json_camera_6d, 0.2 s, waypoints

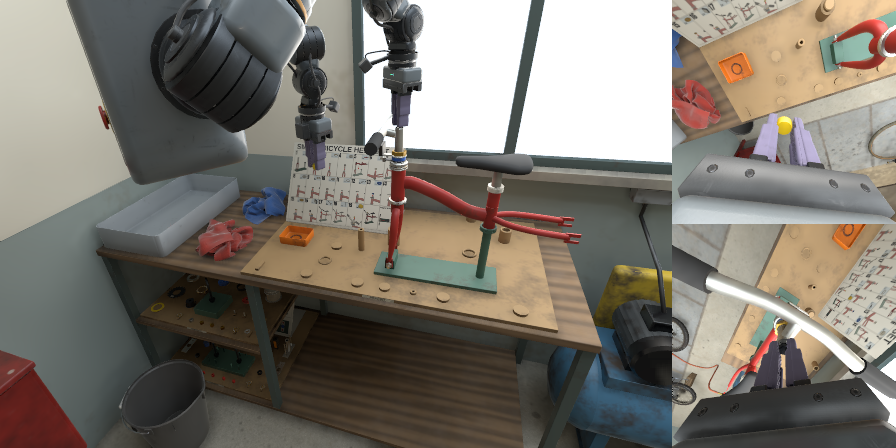R 157 -253 894, 6 86 50, -39 -45 81, 11. L -53 -163 982, 5 86 50, 65 35 -67, 21. Base. Camera 698, -6 -86 -50
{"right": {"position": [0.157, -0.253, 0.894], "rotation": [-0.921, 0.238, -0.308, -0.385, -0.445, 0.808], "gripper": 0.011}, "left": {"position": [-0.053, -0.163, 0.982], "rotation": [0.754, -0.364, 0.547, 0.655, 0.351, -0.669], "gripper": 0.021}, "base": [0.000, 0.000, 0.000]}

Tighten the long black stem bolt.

{"right": {"position": [0.158, -0.254, 0.894], "rotation": [-0.998, 0.034, 0.052, 0.028, -0.510, 0.860], "gripper": 0.000}, "left": {"position": [-0.053, -0.163, 0.982], "rotation": [0.756, -0.365, 0.543, 0.652, 0.349, -0.673], "gripper": 0.000}, "base": [0.000, 0.000, 0.000]}
